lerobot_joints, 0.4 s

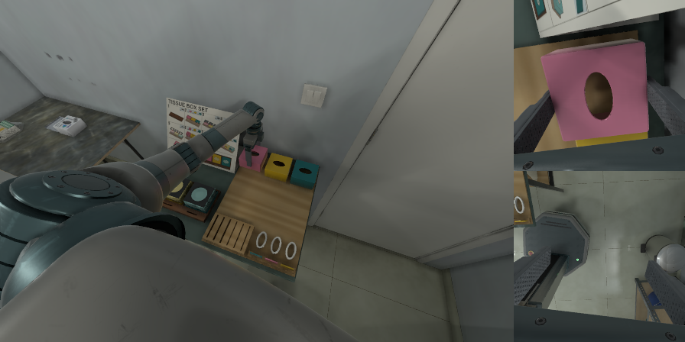R joints 105 69 -70 139 -59 107 -104, 352 -330 550, 0 0 -100, 0 -100 0, 128. L joints 38 31 -32 70 42 -93 116, 659 382 88, 0 1 -100, 98 19 0, 114. Torso joints 921. Base. Camera 119 37 837, 50 30 -81, 52 -86 0
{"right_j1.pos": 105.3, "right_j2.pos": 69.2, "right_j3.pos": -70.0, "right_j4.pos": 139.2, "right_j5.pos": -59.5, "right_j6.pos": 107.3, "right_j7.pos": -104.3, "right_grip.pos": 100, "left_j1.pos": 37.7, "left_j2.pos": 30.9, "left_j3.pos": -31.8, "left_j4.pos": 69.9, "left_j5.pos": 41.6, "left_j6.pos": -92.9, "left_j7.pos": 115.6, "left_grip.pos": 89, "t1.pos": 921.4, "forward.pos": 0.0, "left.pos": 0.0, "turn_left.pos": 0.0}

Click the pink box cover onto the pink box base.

{"right_j1.pos": 105.3, "right_j2.pos": 69.2, "right_j3.pos": -70.0, "right_j4.pos": 139.2, "right_j5.pos": -59.4, "right_j6.pos": 107.3, "right_j7.pos": -104.3, "right_grip.pos": 100, "left_j1.pos": 27.1, "left_j2.pos": 37.6, "left_j3.pos": -27.6, "left_j4.pos": 94.8, "left_j5.pos": 45.1, "left_j6.pos": -102.3, "left_j7.pos": 126.4, "left_grip.pos": 78, "t1.pos": 921.1, "forward.pos": 0.0, "left.pos": 0.1, "turn_left.pos": 0.0}
